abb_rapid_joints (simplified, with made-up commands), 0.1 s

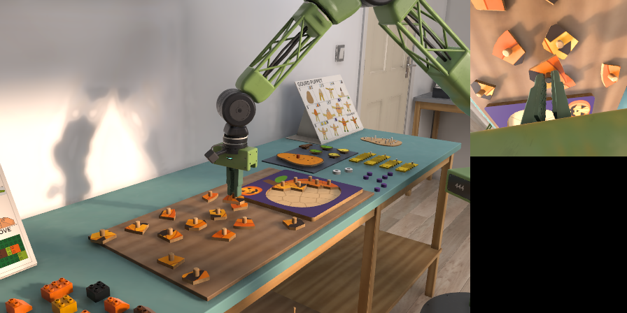R joints 5 45 92 0 42 -44, 929 -71 60, 1 0 -100, 63 -78 1, 11. Torso joints 557. Base. Camera 1265 1012 497, -29 -92 -28, -96 30 0
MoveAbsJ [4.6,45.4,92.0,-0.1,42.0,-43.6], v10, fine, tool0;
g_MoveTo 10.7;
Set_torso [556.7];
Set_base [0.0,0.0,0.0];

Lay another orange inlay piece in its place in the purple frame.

MoveAbsJ [6.8,42.8,98.5,-0.2,38.4,-45.9], v400, fine, tool0;
g_MoveTo 8.4;
Set_base [0.0,0.1,0.0];
